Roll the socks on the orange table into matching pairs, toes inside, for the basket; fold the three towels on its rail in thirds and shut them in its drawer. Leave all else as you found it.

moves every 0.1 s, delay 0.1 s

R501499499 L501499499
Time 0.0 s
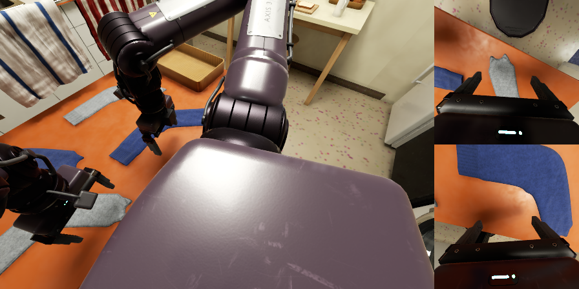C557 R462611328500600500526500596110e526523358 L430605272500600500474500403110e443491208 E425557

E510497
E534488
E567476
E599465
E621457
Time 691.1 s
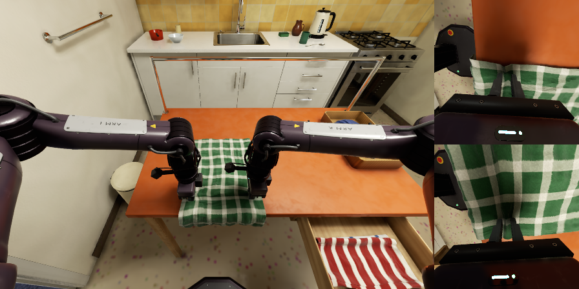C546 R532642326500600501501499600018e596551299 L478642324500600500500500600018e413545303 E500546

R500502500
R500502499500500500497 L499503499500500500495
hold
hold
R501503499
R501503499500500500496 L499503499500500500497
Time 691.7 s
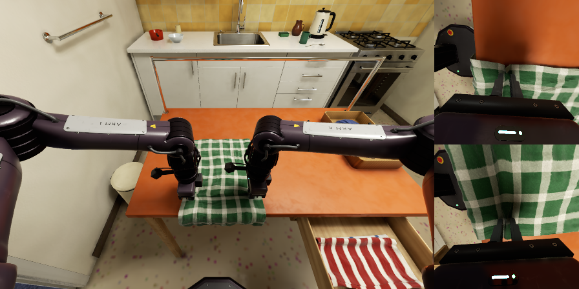C546 R532642326500600500500500600015e596551299 L478642324500600500500500600014e413545303 E500546

L499504499500500500497
hold
L499503499
R501502500500500500497 L499503499500500500497
L499503499500500500497
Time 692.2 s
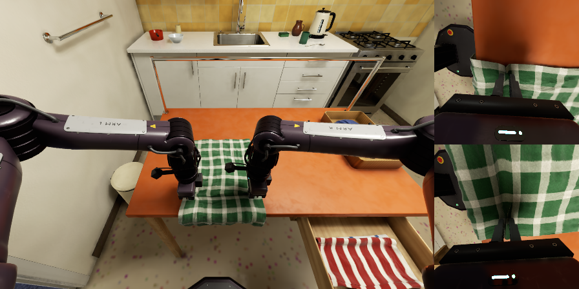C546 R532642326500600500500500600011e597551299 L478642325500600500500500600011e413545304 E500546

R500503499500501500503
hold
R501503499500500500497 L499503499500500500497
hold
R501502499500500500497 L499504498500500501505
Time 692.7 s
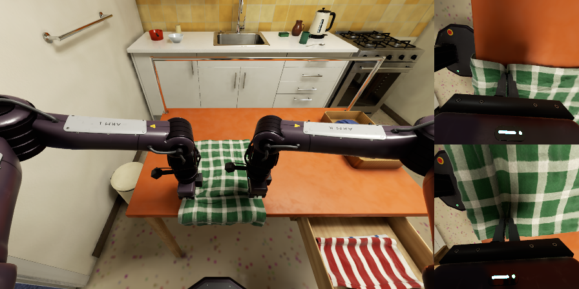C546 R532642326499600500500500600008e597551299 L478642325500600500500500600002e413545303 E500546

hold
R501503499
R501503499500500499505 L499503498
R501503499500500499495 L499503498499500500495
hold
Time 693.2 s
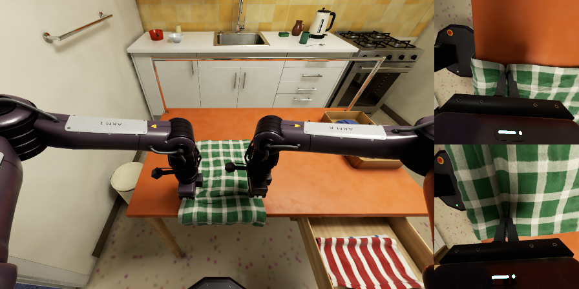C546 R532642326500600500500500600004e597551299 L478642325500600501500499600004e414545304 E500546

hold
R501502499 L499503498500500500500
hold
hold
hold
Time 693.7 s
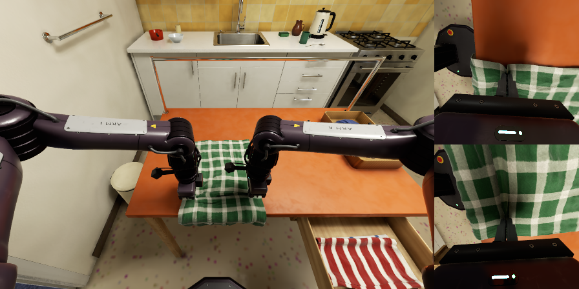C546 R532642326500600500500500600002e596551299 L478642324500600500500500600002e414545304 E500546

R501503499
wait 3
L498504499
R501502499
hold
hold
R501499499 L498501498
R501496499e500494500 L498497499
R501491499500501500500e498488500 L499493499e502493500
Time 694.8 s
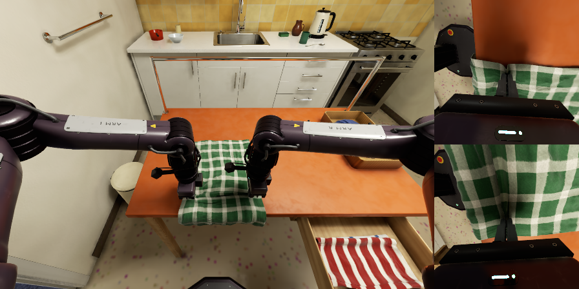C546 R532642326500600500500500600002e596551299 L478642324500600500500500600002e413545303 E500546

R500487499e498486500 L500488499e503488500
R500486499e497483501 L500485499e504485499
R500485500e496481500 L499485499e502486498
R500482501e496479499 L500482502501501500500e499486497
R499479502501500500500e496477498 L500480503502500500500e501483496
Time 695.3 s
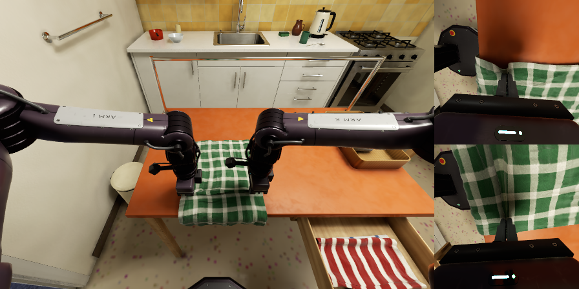C546 R532635326500600500501500600002e596542298 L478636324500600500500500600001e414538302 E500546

R500475503502500500500e496472496 L499475505502500500500e502478494
R501472504503500500500e497474494 L499472506502500500500e501480494
R500469505503500500500e498477493 L500469506502500500500e501480493
R501467506502500499500e496474492 L500467507502500500500e504474491
R501465506502500499500e496476491 L499466508502500501500e504475491
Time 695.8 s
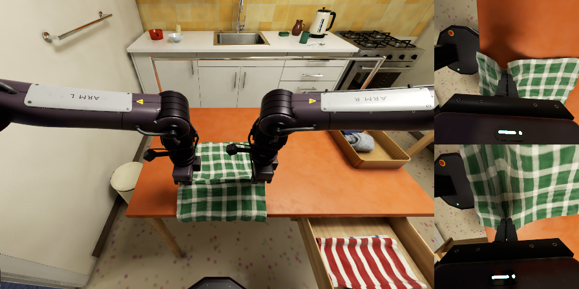C546 R532621328500600504501496600002e595528295 L478622328500600504501496600001e413527299 E500546

R500465505502500500500e497476490 L499466507503500500500e502480491
R500466504502500500500e496475488 L500466505503500500500e503477489
R500467503503500500500e496478488 L500467503e504476488
R500468502503500500500e496478487 L500468502502500500500e503482489
R501469501503500500500e496479487 L500469502503500500500e503481488
